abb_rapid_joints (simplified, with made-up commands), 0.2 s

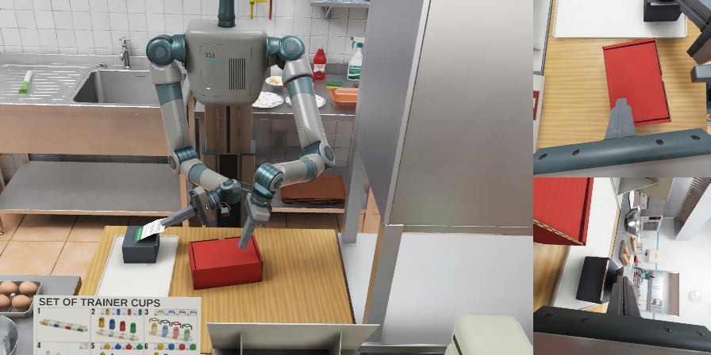R joints 11 -7 -36 88 -77 -102 -2, 567 -191 129, 45 -86 -24, 1 -26 97, 0. L joints 46 16 -40 82 51 -94 -39, 686 78 139, 8 -30 -95, -98 -19 -3, 0. Torso joints 927. Base. Camera 2089 94 1264, -85 3 -53, 2 100 3
T_ROB_R: MoveAbsJ [11.2,-6.8,-36.0,87.6,-76.8,-101.5,-1.7], v10, fine, tool0;
T_ROB_R: g_MoveTo 0.2;
T_ROB_L: MoveAbsJ [45.9,15.9,-40.0,81.9,50.8,-94.3,-39.5], v10, fine, tool0;
T_ROB_L: g_MoveTo 0.0;
Set_torso [927.3];
Set_base [0.0,0.0,0.0];

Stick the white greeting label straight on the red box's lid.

T_ROB_R: MoveAbsJ [11.4,-7.2,-35.6,90.4,-77.9,-102.0,-5.0], v150, fine, tool0;
T_ROB_R: g_MoveTo 0.0;
T_ROB_L: MoveAbsJ [45.9,15.9,-40.0,81.7,50.7,-94.2,-39.5], v10, fine, tool0;
T_ROB_L: g_MoveTo 0.4;
Set_base [0.1,0.0,0.0];
